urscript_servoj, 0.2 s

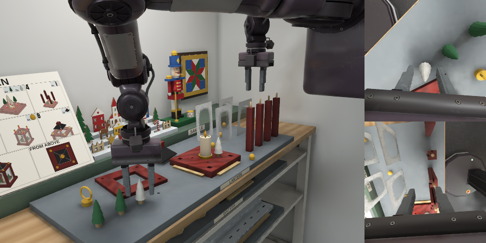R joints 131 53 -129 122 -74 18 63, 410 -240 228, -1 0 -100, -100 0 1, 40. L joints 96 58 -123 106 -63 -4 91, 428 295 53, -1 0 -100, 71 71 0, 44. Torso joints 720. Base. Camera -83 719 391, 64 -73 -26, -76 -65 -3
servoj([2.2856, 0.9261, -2.2441, 2.1249, -1.2924, 0.3107, 1.0989]) # right
rq_move(163) # right
servoj([1.6833, 1.0140, -2.1398, 1.8431, -1.1037, -0.0655, 1.5832]) # left
rq_move(153) # left
set_torso([0.720])
set_base([0.000, 0.000, 0.0000])

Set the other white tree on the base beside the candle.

servoj([2.2871, 0.9276, -2.2440, 2.1269, -1.2936, 0.3116, 1.0993]) # right
servoj([1.6260, 1.0003, -2.1299, 1.8133, -1.0670, -0.0934, 1.5662]) # left
set_base([0.000, 0.000, 0.0004])
